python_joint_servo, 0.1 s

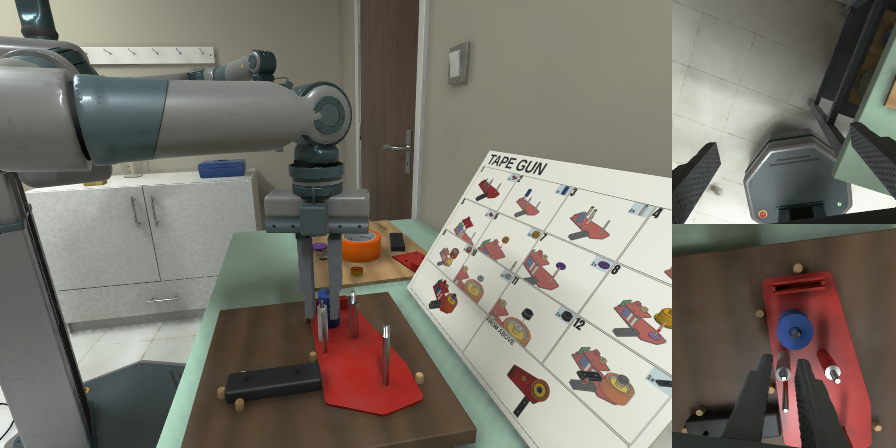R joints 114 110 -114 100 -98 90 -56, 295 -737 76, 0 0 -100, 74 -68 0, 23. L joints 97 14 -85 92 -83 96 -101, 589 -12 240, 0 0 -100, 0 -100 0, 128. Torso joints 688. Base. Camera 57 -1098 334, 57 77 -30, 80 -60 -3
right.servo_j([1.985, 1.925, -1.986, 1.741, -1.712, 1.571, -0.984])
right.gripper.move(0.023)
left.servo_j([1.698, 0.245, -1.485, 1.608, -1.444, 1.681, -1.766])
left.gripper.move(0.128)
torso.move(0.688)
base.move(0.000, 0.000, 0.000)

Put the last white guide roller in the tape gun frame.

right.servo_j([1.990, 1.921, -1.897, 1.755, -1.695, 1.666, -0.977])
left.servo_j([1.698, 0.245, -1.485, 1.608, -1.443, 1.682, -1.766])
